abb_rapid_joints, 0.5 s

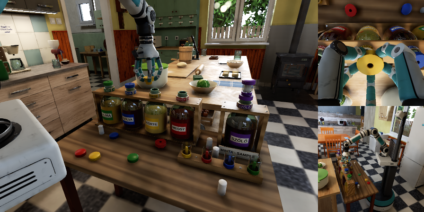R joints -18 34 85 0 61 -39, 633 185 299, 0 0 -100, 55 83 0, 41, tips 0 -29 144, 26 -8 145, 16 22 145, -17 23 145, -29 -9 145. Torso joints 693. Base. Camera 117 -390 491, 65 65 -40, 69 -72 -3
MoveAbsJ [-17.8,33.6,85.3,0.1,61.3,-38.6], vmax, fine, tool0;
g_MoveTo 41.0;
Set_thumb [0.0,-29.0,144.4];
Set_index [26.2,-8.1,145.2];
Set_middle [15.8,22.4,145.0];
Set_ring [-17.3,23.3,145.2];
Set_little [-28.6,-9.1,145.0];
Set_torso [693.3];
Set_base [0.0,0.0,0.0];

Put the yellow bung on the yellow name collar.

MoveAbsJ [-16.8,38.0,75.8,0.0,66.1,-39.5], vmax, fine, tool0;
g_MoveTo 26.3;
Set_thumb [0.0,8.6,117.7];
Set_index [-22.6,6.8,98.4];
Set_middle [-12.9,-19.2,99.9];
Set_ring [14.0,-18.0,99.2];
Set_little [20.0,7.0,99.9];
Set_base [0.0,-0.1,0.0];
